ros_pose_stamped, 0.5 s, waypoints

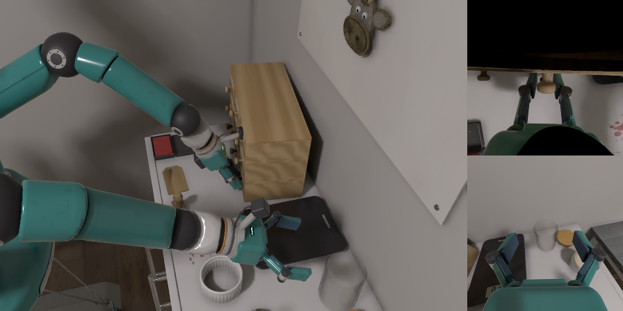R 731 -301 179, 93 -19 -31, -20 -98 0, 96. L 691 35 33, 49 -7 -87, -14 -99 0, 30. Camera 497 -694 828, 18 70 -69, 97 -25 0
right_pose: {position: {x: 0.7308, y: -0.3009, z: 0.1792}, orientation: {x: 0.805, y: -0.082, z: 0.584, w: 0.060}}
right_gripper: {position: 0.0960}
left_pose: {position: {x: 0.6907, y: 0.0350, z: 0.0331}, orientation: {x: 0.965, y: -0.066, z: 0.254, w: 0.018}}
left_gripper: {position: 0.0297}

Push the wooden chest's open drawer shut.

right_pose: {position: {x: 0.7314, y: -0.3009, z: 0.1788}, orientation: {x: 0.805, y: -0.081, z: 0.584, w: 0.061}}
left_pose: {position: {x: 0.6581, y: 0.0393, z: 0.0627}, orientation: {x: 0.966, y: -0.067, z: 0.248, w: 0.017}}
left_gripper: {position: 0.0397}
